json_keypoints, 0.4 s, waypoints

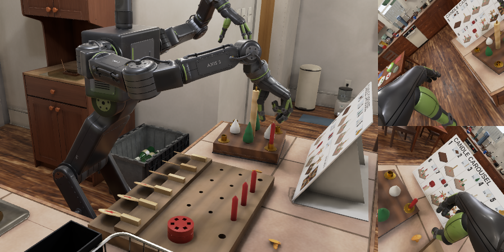R 619 -124 182, -3 -1 -100, 86 50 -3, 34, tips 15 22 124, 24 71 126, 6 71 126, -10 40 66, -21 40 59. L 340 340 321, 0 0 -100, -100 0 0, 96, tips 15 12 123, 21 -106 124, 4 -106 125, -13 -107 122, -28 -104 102. Base. Camera 813 -1186 563, -37 85 -37, 91 41 3
{"right": {"points": [622.8, -122.6, 301.5, 595.6, -137.2, 182.4, 642.3, -110.0, 180.7], "thumb": [14.6, 22.2, 124.3], "index": [23.7, 71.1, 125.7], "middle": [6.0, 71.4, 125.6], "ring": [-10.2, 40.3, 66.1], "little": [-21.2, 39.6, 59.1]}, "left": {"points": [340.5, 339.8, 440.5, 282.2, 339.8, 320.7, 398.2, 339.9, 320.4], "thumb": [15.0, 12.0, 123.1], "index": [21.1, -105.7, 124.2], "middle": [4.0, -106.2, 125.3], "ring": [-12.5, -106.9, 121.5], "little": [-28.1, -104.4, 102.2]}, "base": [0.0, 0.0, 0.000]}

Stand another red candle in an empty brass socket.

{"right": {"points": [623.2, -283.0, 268.7, 597.4, -292.2, 148.7, 647.9, -272.6, 148.6], "thumb": [14.6, 22.3, 124.3], "index": [23.7, 71.0, 125.8], "middle": [5.9, 71.8, 125.5], "ring": [-10.3, 40.1, 65.5], "little": [-20.8, 39.6, 59.1]}, "left": {"points": [340.4, 339.7, 440.8, 282.1, 339.6, 321.0, 398.1, 339.7, 320.7]}}
